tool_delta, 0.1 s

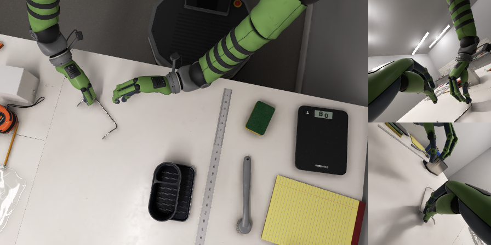R -320 1003 285, -6 95 -31, 63 -20 -75, 0, tips 14 34 146, 23 48 143, 7 50 143. L -178 899 250, -79 56 -26, 53 83 17, 18, tips 15 -25 146, 23 -58 143, 6 -59 144. Camera 1029, 1 98 19, 100 -1 0

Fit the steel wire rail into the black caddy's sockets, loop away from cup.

R506507489502511515499t501514499i499493497m500495497 L500507514500500500501t500502500i500500500m500500500
